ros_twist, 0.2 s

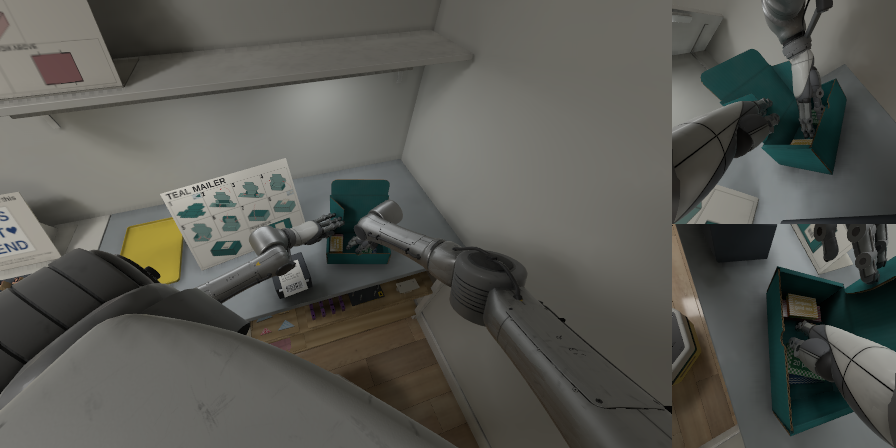R 587 134 40, -3 -44 -90, 16 88 -44, 40, tips 30 105 101, 29 155 104, 3 167 108, -19 153 109. L 517 314 90, 32 -13 -94, -87 35 -34, 38, tips 30 -105 101, 29 -157 103, 4 -162 115, -19 -156 105. Base. Head 28 52. Camera 115 37 819, 55 29 -78, 47 -88 0

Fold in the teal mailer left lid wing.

right_twist: {linear: {x: 0.000, y: 0.000, z: 0.000}, angular: {x: 0.00, y: 0.00, z: 0.00}}
right_gripper: {position: 0.025}
right_thumb: {thumb_x: 0.000, thumb_y: 0.000, thumb_z: 0.000}
right_index: {index_x: 0.000, index_y: 0.000, index_z: 0.000}
right_middle: {middle_x: 0.000, middle_y: 0.000, middle_z: 0.000}
right_ring: {ring_x: 0.000, ring_y: 0.000, ring_z: 0.000}
left_twist: {linear: {x: 0.073, y: -0.065, z: -0.001}, angular: {x: 0.00, y: 0.00, z: 0.00}}
left_gripper: {position: 0.037}
left_thumb: {thumb_x: 0.000, thumb_y: 0.000, thumb_z: 0.000}
left_index: {index_x: 0.000, index_y: 0.006, index_z: 0.002}
left_middle: {middle_x: 0.000, middle_y: 0.000, middle_z: 0.000}
left_ring: {ring_x: 0.000, ring_y: 0.000, ring_z: 0.000}
cmd_vel: {linear: {x: 0.000, y: 0.000}, angular: {z: 0.00}}
head: {pan: 0.00, tilt: 0.00}
